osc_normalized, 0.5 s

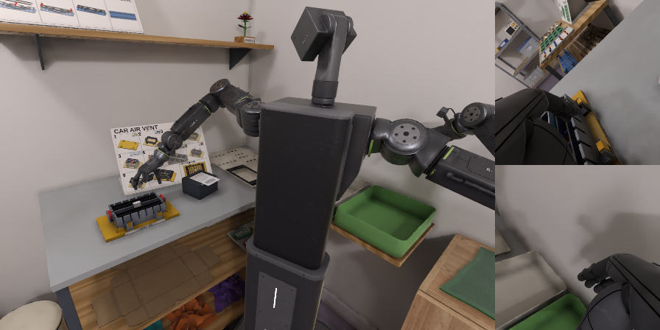R 324 -267 308, -11 51 -85, 98 18 -2, 81, tips 13 -10 103, 18 89 104, 3 90 105, -11 90 102, -24 88 86. L -68 614 93, -9 1 -100, 94 -34 -9, 81, tips 13 9 104, 20 -88 105, 5 -89 105, -8 -33 55, -18 -32 50. Base. Camera -657 -159 578, 81 44 -40, 49 -87 4

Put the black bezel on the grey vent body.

[0.002, 0.001, 0.000, 0.000, 0.000, 0.000, -1.00, 0.000, 0.000, 0.000, 0.000, 0.000, 0.000, 0.000, 0.000, 0.000, 0.000, 0.000, 0.000, 0.000, 0.000, 0.000, 0.212, 0.035, 0.194, -0.078, 0.022, -0.269, 0.08, 0.001, -0.135, 0.002, -0.001, 0.123, 0.003, 0.002, 0.124, 0.001, 0.000, 0.000, 0.000, 0.000, 0.000, 0.000, 0.000, 0.000, 0.000]
